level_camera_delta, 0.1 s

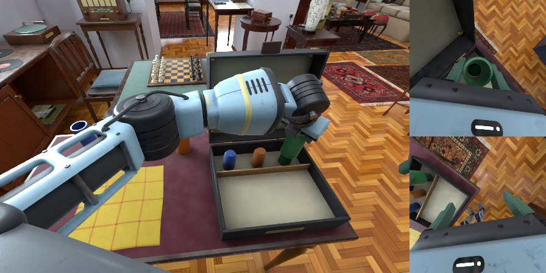R 422 272 151, 10 99 13, 82 -1 -57, 110. L 288 378 378, 41 84 35, 65 0 -76, 54. Base. Head 15 46. Camera 1327, 0 72 70, 100 0 0

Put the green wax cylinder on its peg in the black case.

R500500500 L500529500500500500492 B500500500
